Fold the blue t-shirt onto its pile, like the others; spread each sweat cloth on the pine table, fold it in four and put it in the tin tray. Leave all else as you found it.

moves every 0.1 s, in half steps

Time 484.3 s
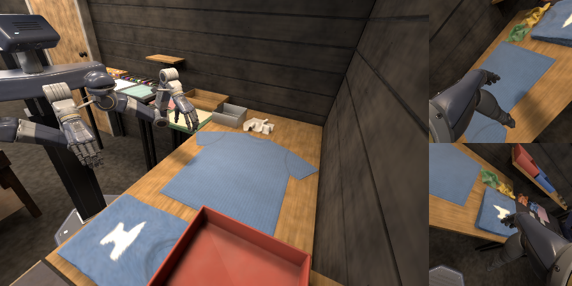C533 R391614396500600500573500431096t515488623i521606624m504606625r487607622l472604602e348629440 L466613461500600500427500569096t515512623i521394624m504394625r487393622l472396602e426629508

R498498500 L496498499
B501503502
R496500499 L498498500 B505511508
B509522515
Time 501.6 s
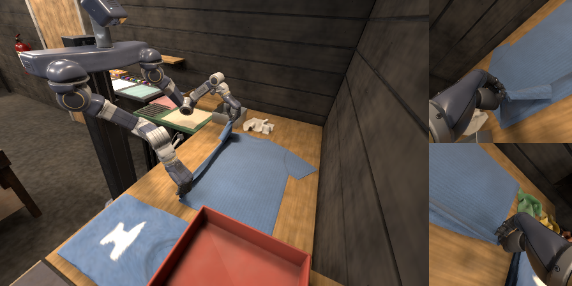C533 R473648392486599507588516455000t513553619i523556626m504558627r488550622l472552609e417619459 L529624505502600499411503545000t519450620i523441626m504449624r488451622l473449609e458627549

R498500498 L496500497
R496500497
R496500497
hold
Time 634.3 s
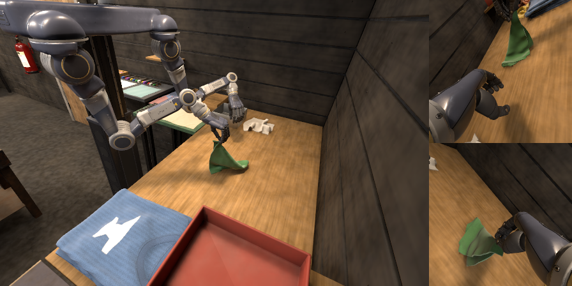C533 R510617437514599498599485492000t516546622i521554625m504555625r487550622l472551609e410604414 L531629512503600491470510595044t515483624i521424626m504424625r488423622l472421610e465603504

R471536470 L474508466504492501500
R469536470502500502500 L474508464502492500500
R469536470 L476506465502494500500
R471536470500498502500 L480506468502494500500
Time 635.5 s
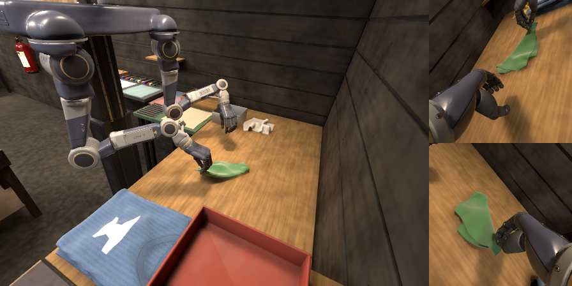C533 R492642417510600500599490495000t516546622i521554625m504554625r487550622l472551609e389607388 L519634492502600495460505592044t515483624i521424626m504424625r488423622l472421610e446608490

R469536470500498502500 L484504468502498500500
R469534470501498504500 L484504468
R471532470501498506500 L484502468500498500500
R471532470e479490469 L485502471
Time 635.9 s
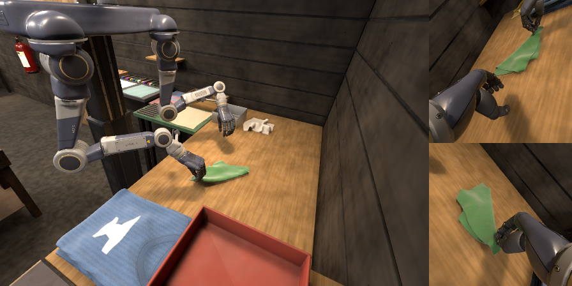C533 R486649411507600500600493496000t516546622i521554625m504554625r487549622l472551609e383605382 L516635485502600496459505591044t515483624i521424626m504424625r488423622l472421610e440607486

R473530472499500504500e481490470 L487504471502498500500
R476526477499500504500 L489502473
R480520480 L490500480500498500500
R483516482500498502500 L491500484
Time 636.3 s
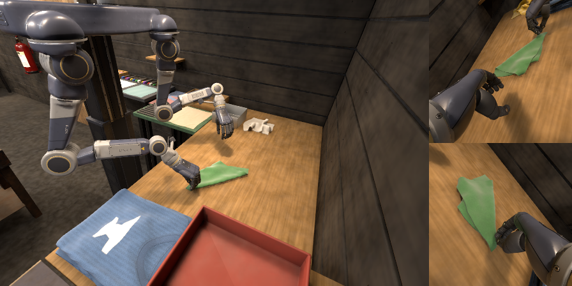C533 R481655406504600500600496496000t515546622i521554625m504552624r487549622l472551609e379603376 L514635479502600497458504591044t515483624i521424626m504424625r488423622l472421610e436607484

R488512488500498502500 L492502486
R491508492500500502500r500502500l500502500 L496502491
R493504497 L497500495
hold
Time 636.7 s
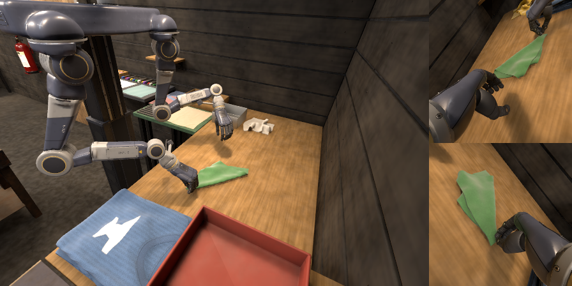C533 R479658403503600500600497497000t515546622i521554625m504552624r487550622l472553609e378602375 L513636477502600497457504590044t515483624i521424626m504424625r488423622l472421610e434607484

Rt501508497i499492497m500499500r500499500l500498500
Rt501510496i499491496
Rt501509496
R500496502500496500500t501505498i499494498m500500499r500501500l500502500 L497500495
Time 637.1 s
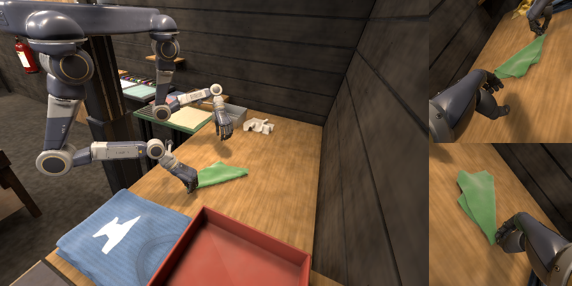C533 R478658403503600500600497497000t515547622i521554625m504552624r487549622l472551609e378602375 L513636477502600497457504590044t515483624i521424626m504424625r488423622l472421610e434607484

R499492504500490500500t500495501i500500499m500504501r500506500l501506500 L494502489
R501488506500484498500t500487502i500505500m500508501r500511500l500510500 L491504482498502500500
R501484506500480498500m500506501r500508500l500506500 L490506478496504499500
R501482506500478498500t500489502i500508501m500507501r500508500l500508500 L489508471496504497500
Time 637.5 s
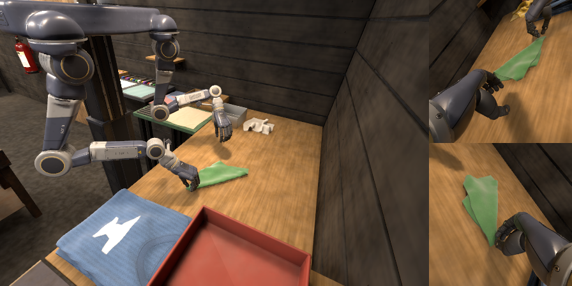C533 R479656404504600500600497506003t515539623i521557625m504557625r487557622l472558609e378602374 L512637474502600496458505591044t515483624i521424626m504424625r488423622l472421610e432606483

R500482510502474498500m500504500l500506500 L490510467496504497500
R500484510502472498500t500494500i500505500m500506500r500506500l500507500 L490512466496504497500
R502488509500472498500t500497500i500502500m500503500r500503500e510496482 L490514467494504499500t500501500i500499500m500499500r500499500l500499500
R502492509500474498500t500495500i500504500m500505500r500505500l500505500 L492514468494504499500
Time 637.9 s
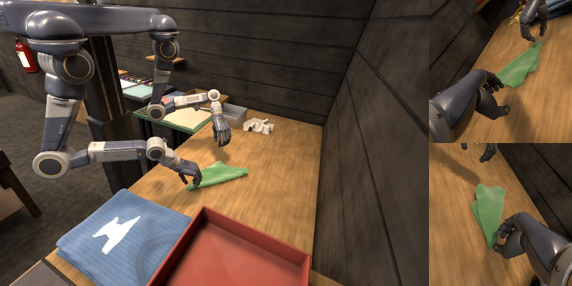C533 R480652406505600502596495528020t515529624i521564626m504564625r487565622l472567609e379601370 L510640465503600492462509592044t515483624i521424626m504424625r488423622l472421610e428605482

R502494509500474498500e511502498 L494512468496504497500
R502496509500472498500t500494500i500506500m500506500r500506500l500506500e508508514 L494512468496506497500
R502496509500472498500t500497500i500503500m500503500r500503500l500503500e508510522 L494514468496506497500e493498493
R502496509500472500500t500494500i500505500m500505500r500505500l500505500e511512529 L496514469494504497500
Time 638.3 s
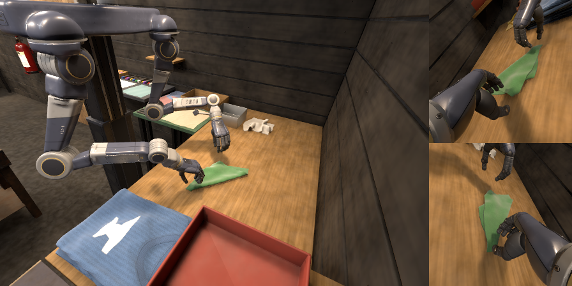C533 R481651408505600503588494548031t515524624i521570626m504570625r487570622l472572609e381602372 L509643458504599489466512593045t515483624i521423626m504423625r488422622l472421610e426605482

R502498509500472500500t500497500i500503500m500503500r500503500e513512535 L498514471494502499500
R502498509500472498500t500494500i500506500m500506500r500506500l500506500e515512536 L498516469496502499500
R502498509500474498500t500497500i500503500m500503500r500503500l500503500e519512538 L498516469496502497500
R502498509500476500500t500496500i500504500m500504500r500504500l500504500 L499514473496502497500
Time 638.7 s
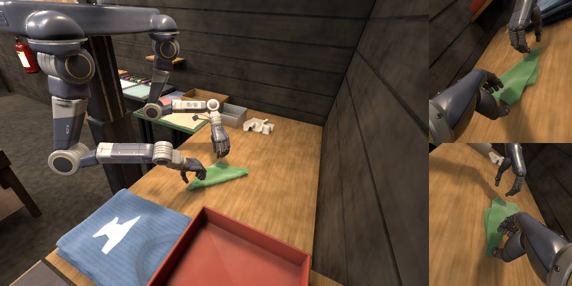C533 R482651410505600505576493565041t515519624i521575626m504575625r487576622l472578609e385605380 L509647451505599486467515593045t515483624i521423626m504423625r488422622l472421610e425605482

R503500507500478500500 L500514478496502499500
R501500506500484500500 L503510482
R499502504502490500500 L502510488
R500512502e506504522 L499518496
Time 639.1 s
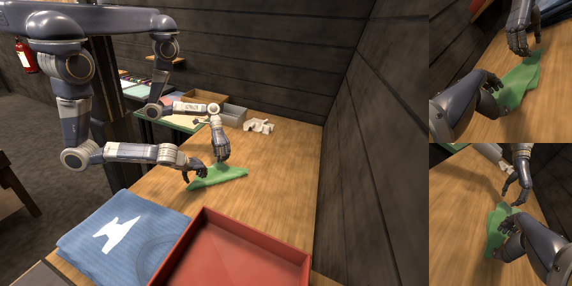C533 R482651411504600506567493574045t514517624i521577626m504577625r487578622l472580610e388607387 L509649447505599484468517593045t515483624i521423626m504423625r488422622l472421610e426605482

R498524500 L496530499
R498532500498500500500 L498536500
R498534500 L498534500
R500526500 L500526502
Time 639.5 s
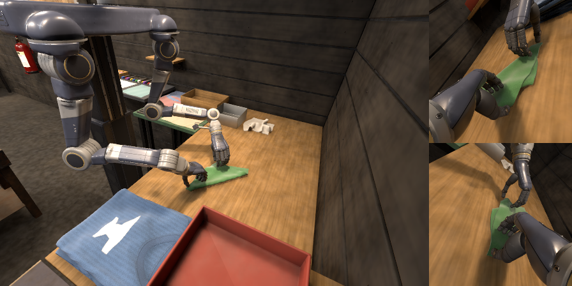C533 R482657411504600506566493575046t514517624i521577626m504577625r487578622l472580610e389607388 L509656446505599484468517593045t515483624i521423626m504423625r488422622l472421610e426605483

R500518500 L500520502
R498514500 L500514502
R498510502 L498508502
L498504500
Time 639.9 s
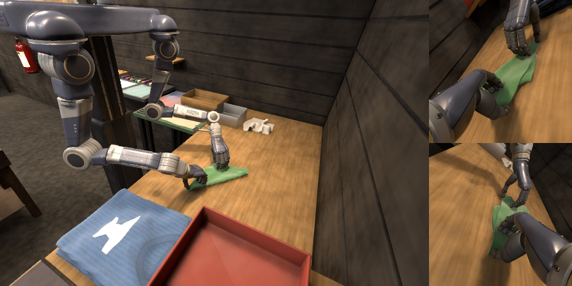C533 R482661411505600506566493574045t514517624i521577626m504577625r487578622l472580610e389607389 L509660446505599484468517593045t515483624i521423626m504423625r488422622l472421610e426605483

Rt501499500
R498504500 Li499500500
hold
Rt501500500i500499499r500497500l501497500 Lt500499500r500503500l500503500
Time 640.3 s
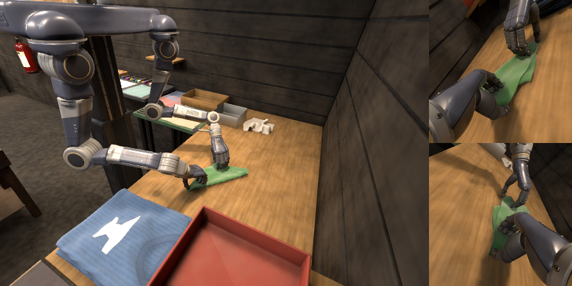C533 R482661411505600505566493574046t515517624i521577626m504577625r487578622l472580610e389607389 L509660446505599484468517593045t515484624i521423625m504423625r488423622l472421610e426605483

Rt501507500i500496500m500499500r500494500l501493500 Lt500494500i500503500m500501500r500506500l500506500
R498504502t501513498i500493499m500497499 L500502502502500500500t501488498i500506499m500503499
R500504502t502520496i500490498m500495499 Lt501481496i500510498m500505499
R500504502502500498500t501518496i500489498m500493499r500496500l500497500 L498502502t501482496i500512498m500507499r500503500l500503500
